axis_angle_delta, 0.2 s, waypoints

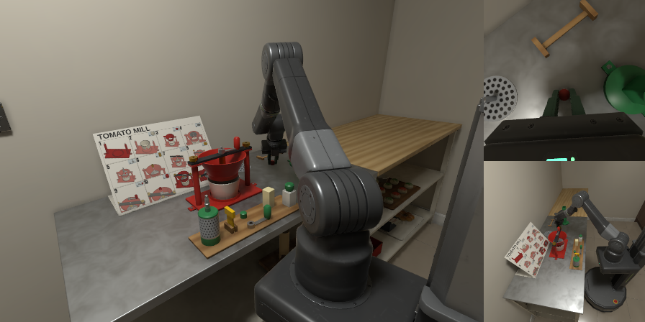R 583 -495 26, 29 -28 -91, -69 -73 0, 20. Base. Camera -106 421 475, 65 -67 -36, -73 -69 -4

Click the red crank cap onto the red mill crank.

position: 0.5 1.4 3.3; rotation: 0.02 -0.28 0.96 1.6; gripper: 0.0
